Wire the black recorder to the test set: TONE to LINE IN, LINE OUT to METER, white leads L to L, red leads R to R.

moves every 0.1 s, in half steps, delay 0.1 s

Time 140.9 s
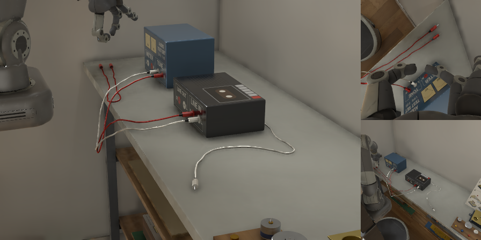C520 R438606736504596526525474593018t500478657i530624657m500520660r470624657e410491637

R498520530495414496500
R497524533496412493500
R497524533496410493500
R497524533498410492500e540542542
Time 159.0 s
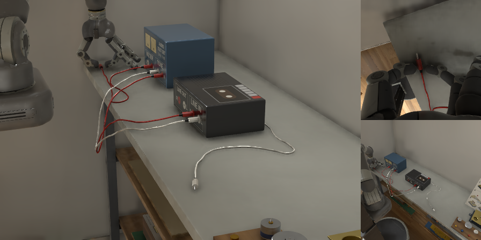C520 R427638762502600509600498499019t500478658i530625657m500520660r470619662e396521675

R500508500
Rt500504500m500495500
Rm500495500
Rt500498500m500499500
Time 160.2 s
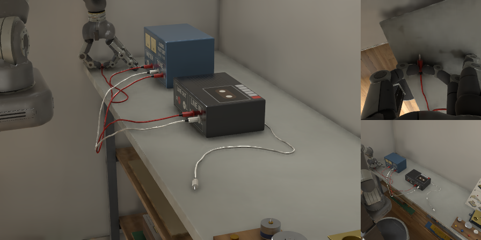C520 R427639762504600509600496499005t500484657i530610668m500512659r470617664e396521675

R496498497i500496502r500491506
R497484499500502504500i500494504m500485492
R498464501500506504500i500493504r500493505
R499434503501512502500i500494503r500493505
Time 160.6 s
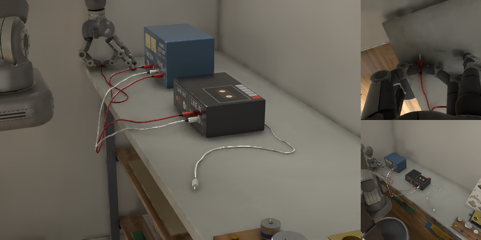C520 R427633762503600509600498496004t500484657i530604673m500512659r470609669e396520674

R502406504501518502500
R503388505498524501500i500496502r500499501
R505378506498528501500i500495502r500502499
R502374508500528500500
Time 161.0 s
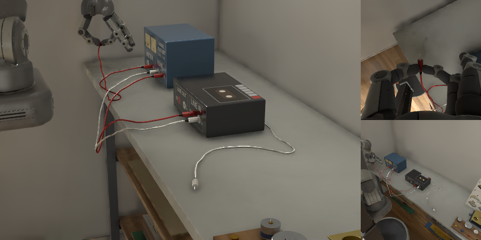C520 R427608764504600509597498477004t500484657i530598675m500512659r470607671e393513669

R503376505500528500500
R509390495499528498500i500498501
R512412480499528498500
R519450454501526497500
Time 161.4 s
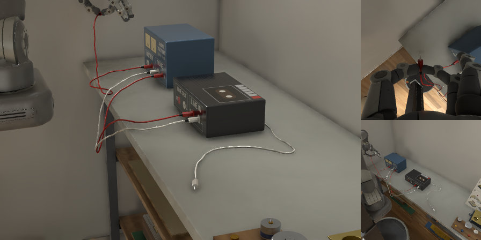C520 R429587762506599508591498459004t500484657i530595676m500512659r470608670e392508664

R528488429500524496500e479456450
R535518407501524493500
R538536395501524493500
R540544387501522493500
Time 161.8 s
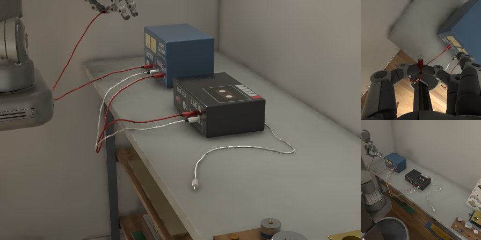C520 R436590743512599508582495443004t500485657i530595676m500512660r470608670e388497651

R543544387500522491500
R539544389499522489500
R537544390498522492500
R539544389498522492500
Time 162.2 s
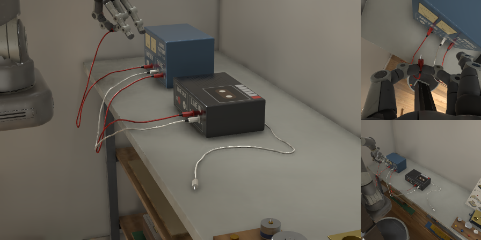C520 R446600718519598506570491430004t500485657i530595676m500512660r470608670e388489637

R542544390497524490500
R540544391497524490500
R540544391498522492500
R542544390498522492500
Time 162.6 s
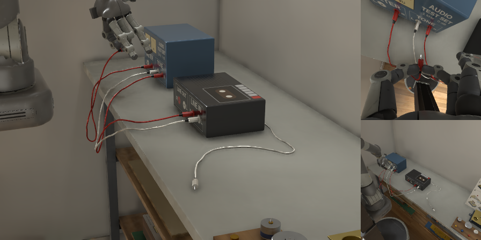C520 R455610694526597502556486418004t500485657i530595676m500512660r470608670e389485628

R540544391495522491500
R538544392495522491500e496498497
R540544391495522491500
R540544391495522491500
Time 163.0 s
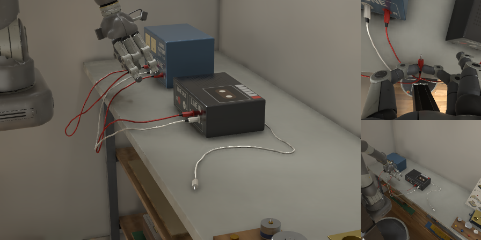C520 R464620669531595495541481411004t500485657i530595676m500512660r470608670e390485626

R541542393495522491500
R539540401496520493500
R532536411496518493500
R525528431497514495500
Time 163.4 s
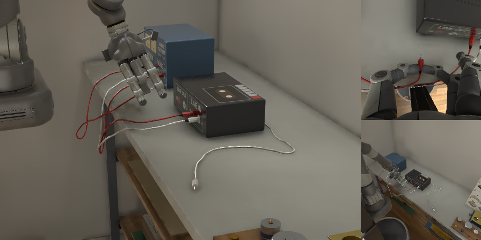C520 R472629647535593487525478406004t500485657i530595676m500512660r470608670e392487632

R518518452496510497500
R510510472496506497500
R505506488
hold
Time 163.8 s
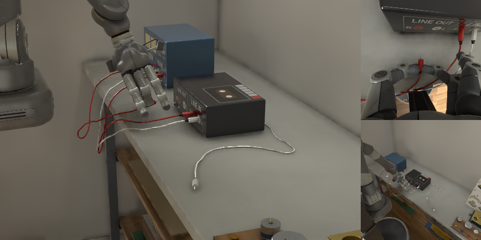C520 R475632640536592484520476405004t500485657i530595676m500512660r470608670e394488635

hold
hold
hold
hold
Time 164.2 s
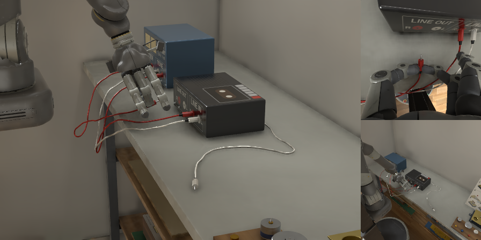C520 R475632640536592484520476405004t500485657i530595676m500512660r470608670e394489636

hold
hold
hold
hold
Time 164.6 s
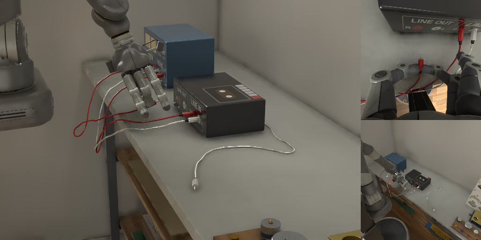C520 R475632640536592484520476405004t500485657i530595676m500512660r470608670e394489636

hold
hold
hold
hold
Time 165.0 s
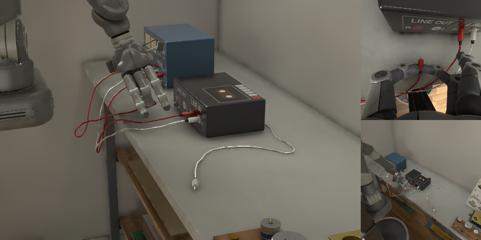C520 R475632640536592484520476405004t500485657i530595676m500512660r470608670e394489636

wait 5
R507500501499500503500
R516500505497498508500
R528500510497496515500
R539498514495496521500e555508505
